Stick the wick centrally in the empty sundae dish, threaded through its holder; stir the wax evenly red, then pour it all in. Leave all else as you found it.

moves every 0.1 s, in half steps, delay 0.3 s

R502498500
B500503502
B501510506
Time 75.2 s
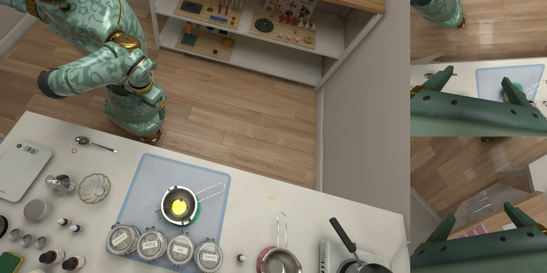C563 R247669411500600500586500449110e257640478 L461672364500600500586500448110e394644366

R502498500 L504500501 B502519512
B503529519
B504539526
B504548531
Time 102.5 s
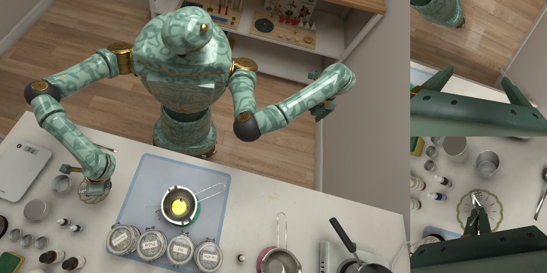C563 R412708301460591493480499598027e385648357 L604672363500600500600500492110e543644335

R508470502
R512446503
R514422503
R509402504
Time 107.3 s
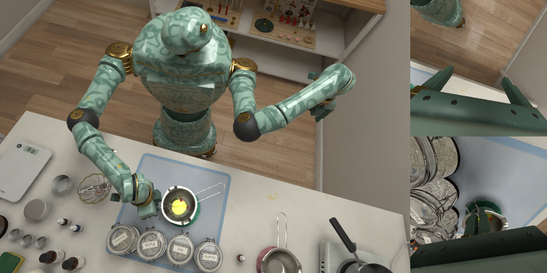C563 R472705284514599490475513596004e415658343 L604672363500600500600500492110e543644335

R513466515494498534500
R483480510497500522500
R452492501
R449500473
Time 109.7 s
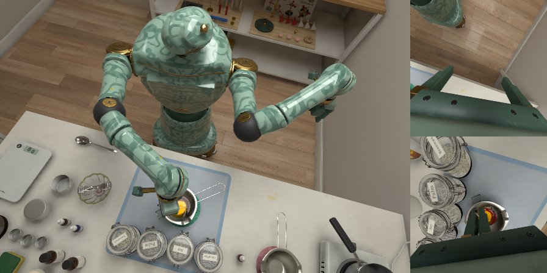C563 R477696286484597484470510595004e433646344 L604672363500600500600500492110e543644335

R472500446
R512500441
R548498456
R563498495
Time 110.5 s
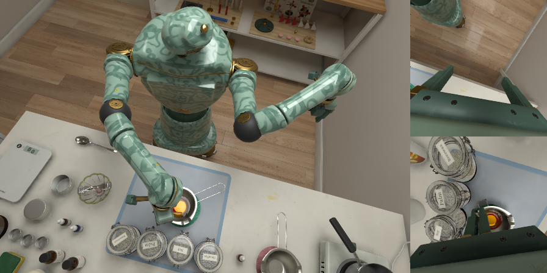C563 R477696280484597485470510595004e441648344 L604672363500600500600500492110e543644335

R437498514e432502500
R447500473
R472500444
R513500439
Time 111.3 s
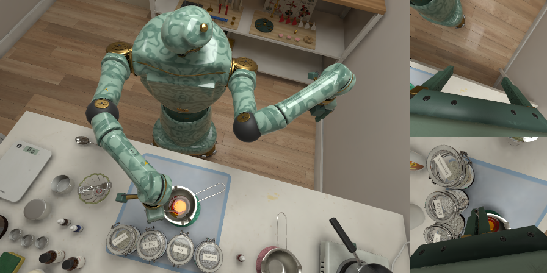C563 R471697277484598486471508595004e438649343 L604672363500600500600500492110e543644335

R489498563
R455500543
R438500512
R447498473
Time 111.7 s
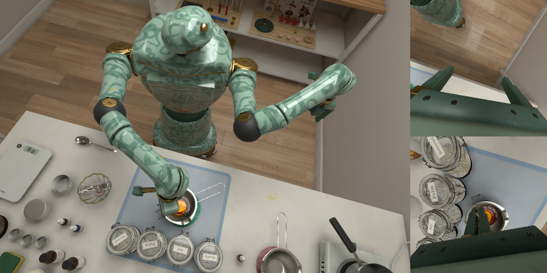C563 R477696286484597484470510595004e433647344 L604672363500600500600500492110e543644335

R470498445
R514500442
R548500456
R563498495
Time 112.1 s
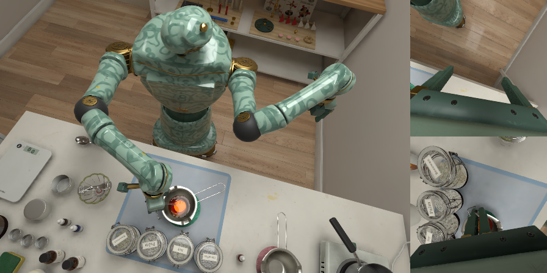C563 R467696282484598486471509595004e427647344 L604672363500600500600500492110e543644335

R557496530
R524496555
R487498561
R455500543
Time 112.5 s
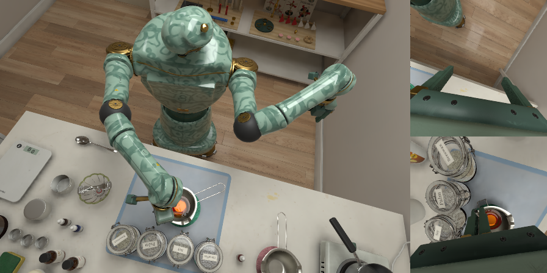C563 R477696280484598485470509595004e441648344 L604672363500600500600500492110e543644335

R439500516
R454498503
hold
R500498502
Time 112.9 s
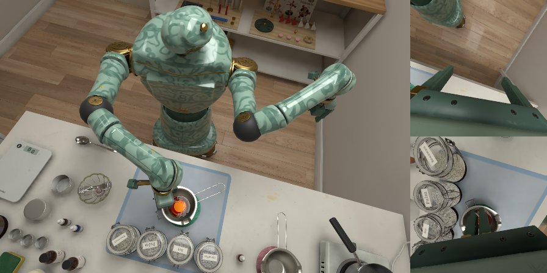C563 R470696288484598485470510595004e425646344 L604672363500600500600500492110e543644335

hold
hold
R492498471
R491498444
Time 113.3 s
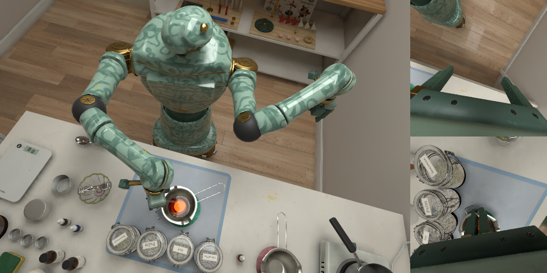C563 R468696288484598485470509595004e423645344 L604672363500600500600500492110e543644335

R515500440
R544500455
R561498494
R556498532
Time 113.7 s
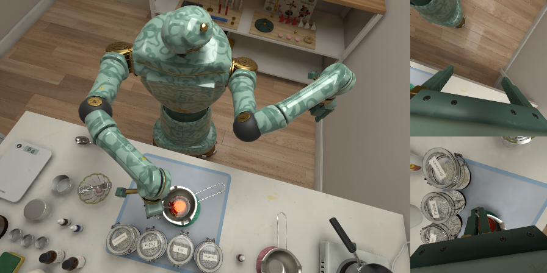C563 R468696279484598486471509595004e432647343 L604672363500600500600500492110e543644335

R524498555
R487498563
R453498542
R435498513
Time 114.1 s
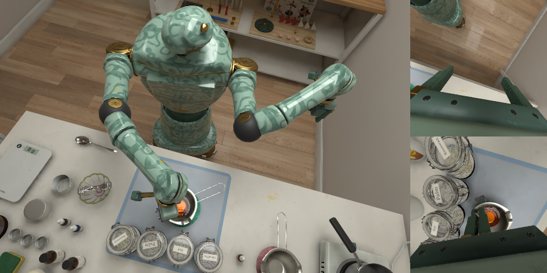C563 R478696283483597485470510595004e438647344 L604672363500600500600500492110e543644335

R445498472
R472500446
R514500442
R548498456
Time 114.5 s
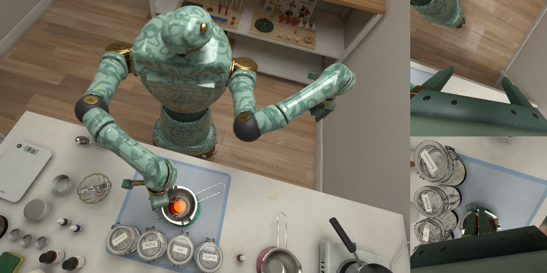C563 R468696286484598485470510595004e425645344 L604672363500600500600500492110e543644335

R561498494
R557498530
R524498555
R489498563
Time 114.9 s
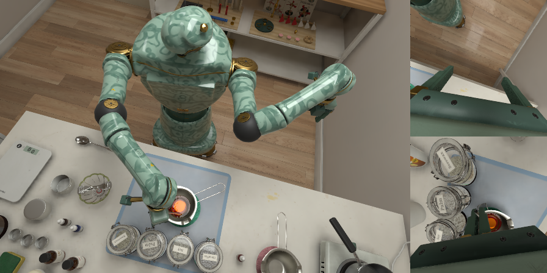C563 R475696277484598486471509595004e441649344 L604672363500600500600500492110e543644335

R454500545
R437498514
R447500473
R472500444
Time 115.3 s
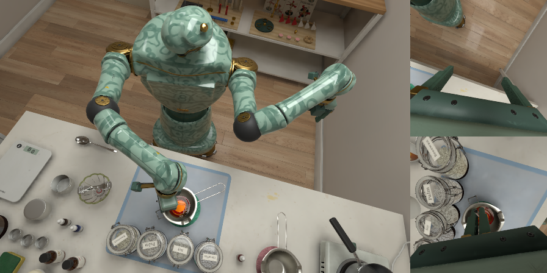C563 R474696288484597484470511595004e429645344 L604672363500600500600500492110e543644335

R512500441
R545498457
R561498496
R558498531
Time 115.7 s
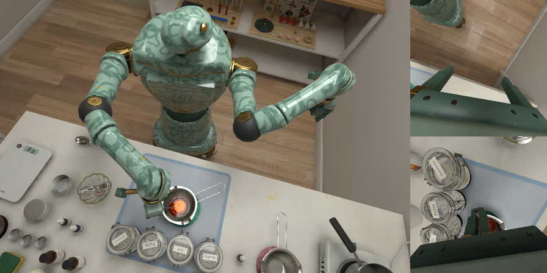C563 R468696279484598486471509595004e432647344 L604672363500600500600500492110e543644335

R526496554
R487498561e423488496
R452500544
R438500512
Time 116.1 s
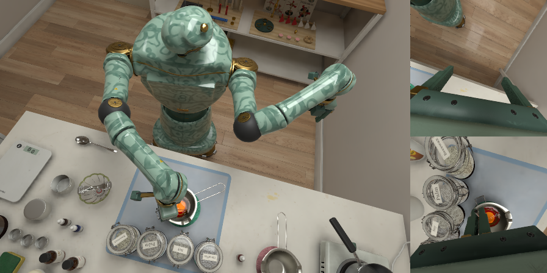C563 R478696283483597485470510595004e438647344 L604672363500600500600500492110e543644335

R449498471
R472498446
R512500443
R545498457
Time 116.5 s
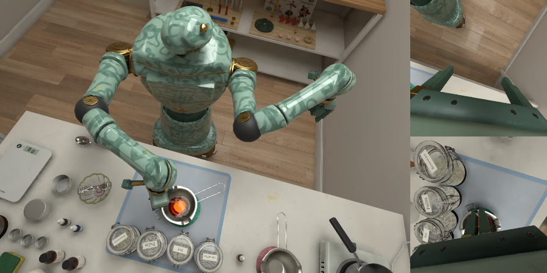C563 R468696285484598485470510595004e425646344 L604672363500600500600500492110e543644335

R563498495
R557498530
R526498556
R487498563
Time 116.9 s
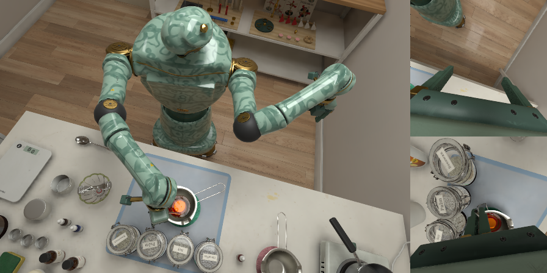C563 R474696278484598486471509595004e441649344 L604672363500600500600500492110e543644335

R453498542
R436498511
R447500473
R472500446
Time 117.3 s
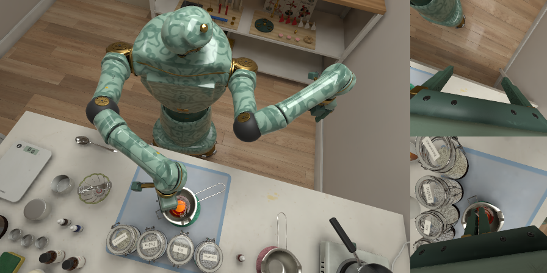C563 R474696288484597484470510595004e429645344 L604672363500600500600500492110e543644335

R514500442
R547498458
R561498496
R557498530
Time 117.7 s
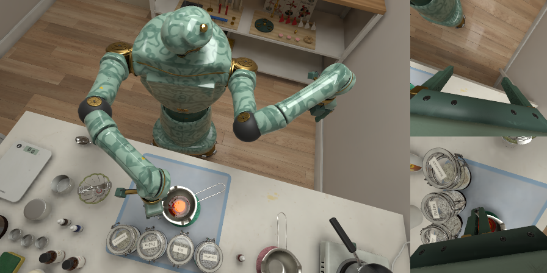C563 R468696279484598486471509595004e432647343 L604672363500600500600500492110e543644335

R524498555
R489498563
R455498543
R438498512
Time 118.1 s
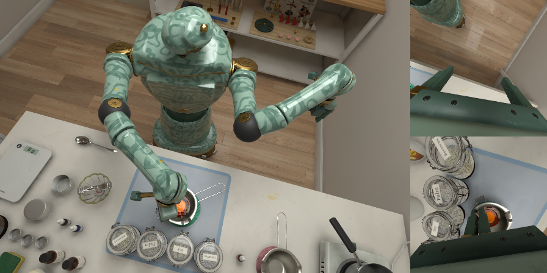C563 R478696283483597485470510595004e438647344 L604672363500600500600500492110e543644335

R447500473
R472500446
R514500442
R548498456
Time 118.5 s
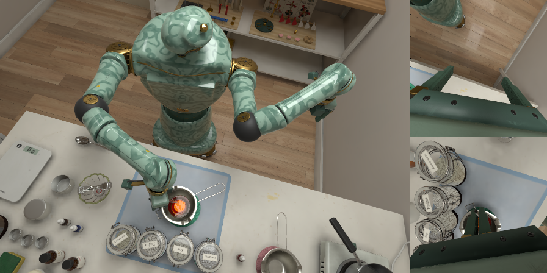C563 R468696285484598485470510595004e425645344 L604672363500600500600500492110e543644335

R563498495
R557498530
R524498555
R487498563
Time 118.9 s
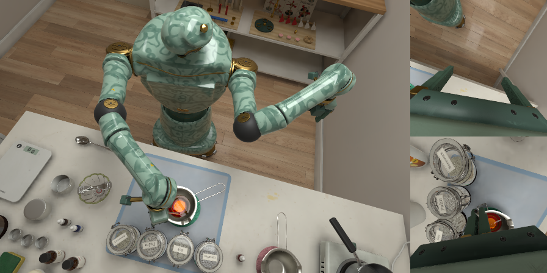C563 R475696277484598486471509595004e441648344 L604672363500600500600500492110e543644335

R454498545
R438498518
R456500502
R484500500
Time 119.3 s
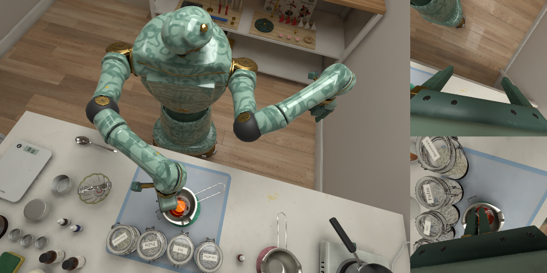C563 R474696288484597484470511595004e428645344 L604672363500600500600500492110e543644335

hold
hold
hold
R491498471
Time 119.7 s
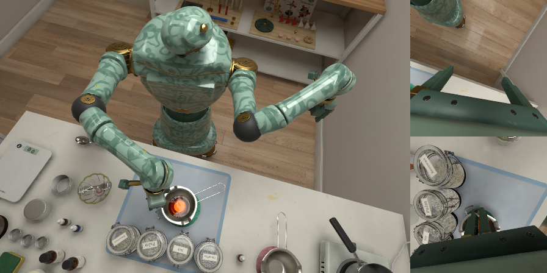C563 R468696288484598485470509595004e424645344 L604672363500600500600500492110e543644335

R489498444
R515500438
R545498457
R563496495
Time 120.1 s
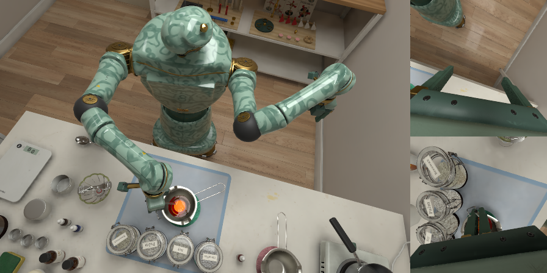C563 R467696282484598486471509595004e428646344 L604672363500600500600500492110e543644335

R557498530
R524498555
R487498563
R453498542
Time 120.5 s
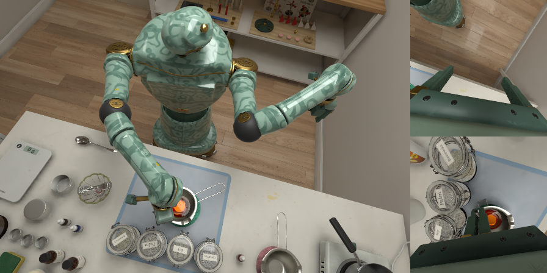C563 R477696280483597485470510595004e441648344 L604672363500600500600500492110e543644335

R438498512
R447498473
R472498446
R512500441
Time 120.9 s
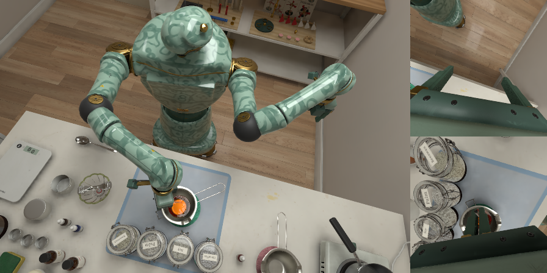C563 R470696288484598485470510595004e426644344 L604672363500600500600500492110e543644335

R545500457
R561498494
R557498530
R526498556
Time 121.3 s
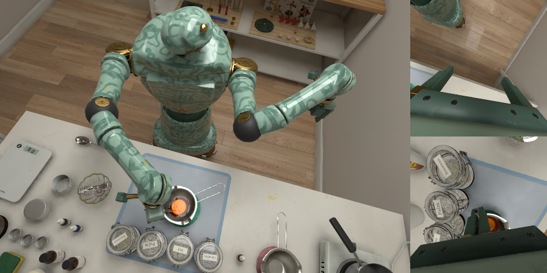C563 R471696277484598486471509595004e438648344 L604672363500600500600500492110e543644335

R487498563e420484497
R453498542e414490500
R438498512e434500501
R447498473
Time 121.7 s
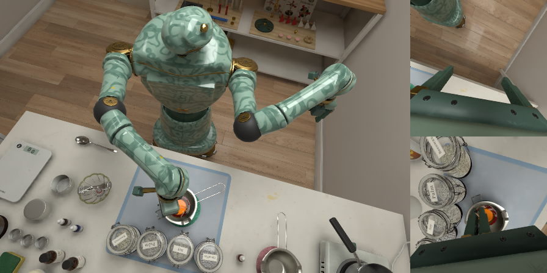C563 R477696286484597484470510595004e433645344 L604672363500600500600500492110e543644335

R472500446
R514500442
R548498456
R563498495
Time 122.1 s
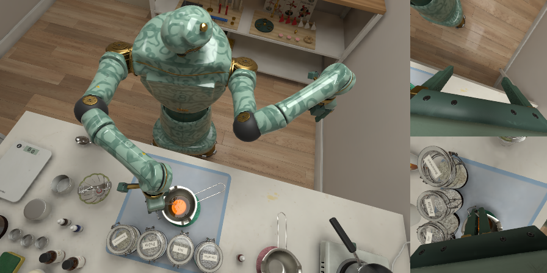C563 R467696282484598486471509595004e427646344 L604672363500600500600500492110e543644335

R555498530
R524496555
R489498563
R454498545
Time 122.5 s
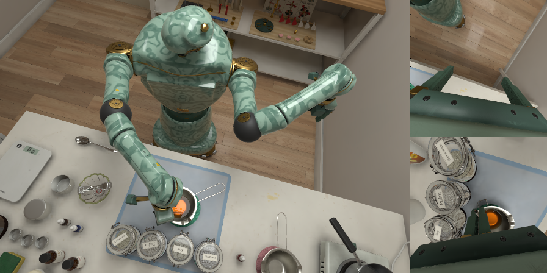C563 R477697280484598485470509595004e441648344 L604672363500600500600500492110e543644335

R438498512
R447498471
R470500444
R512500441
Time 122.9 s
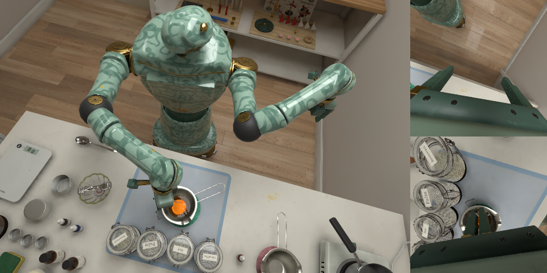C563 R471696288484598485470510595004e425645344 L604672363500600500600500492110e543644335

R547498458
R563498497
R557498530
R524498555
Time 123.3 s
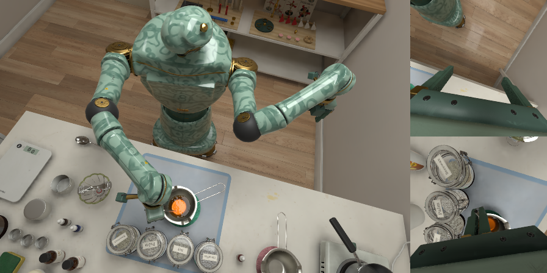C563 R471696277484598486471509595004e438648344 L604672363500600500600500492110e543644335

R487498563
R455498543
R438498512
R447500473
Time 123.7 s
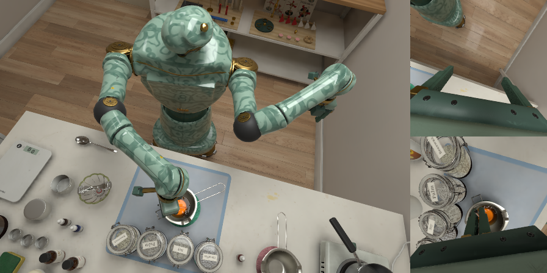C563 R477696286484597484470510595004e433646344 L604672363500600500600500492110e543644335

R472500446
R514498442
R545498457
R561498494
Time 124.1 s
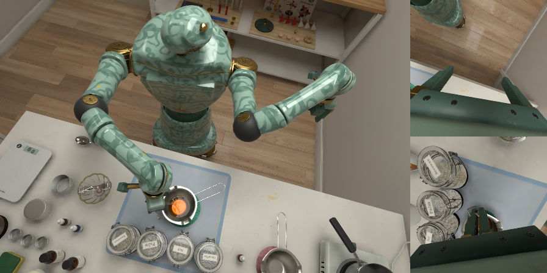C563 R467696282484598486471509595004e428646344 L604672363500600500600500492110e543644335

R557498530
R526498556
R489498563
R453498542
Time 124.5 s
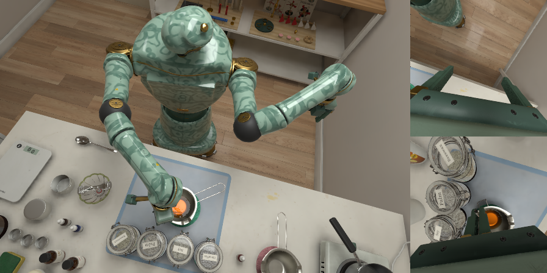C563 R477696280484598485470509595004e441648344 L604672363500600500600500492110e543644335

R436498511
R449500473
R474500446
R514500442
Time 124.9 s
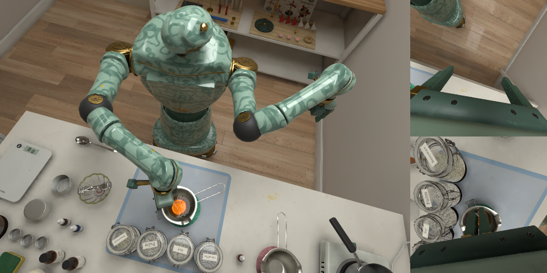C563 R470696288484598485470510595004e425644344 L604672363500600500600500492110e543644335

R546498455
R563498495
R557498530
R524498555
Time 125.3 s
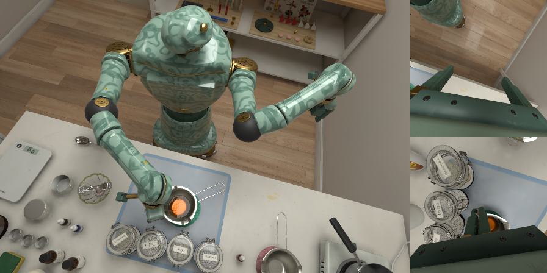C563 R471696277484598486471509595004e438648344 L604672363500600500600500492110e543644335

R487498563
R453498542
R439498516
R456500502
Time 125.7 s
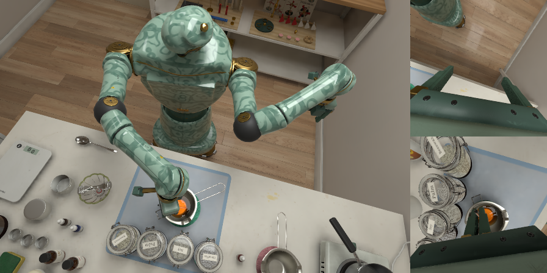C563 R477696286484597484470510595004e433645344 L604672363500600500600500492110e543644335

hold
R498498501
hold
hold
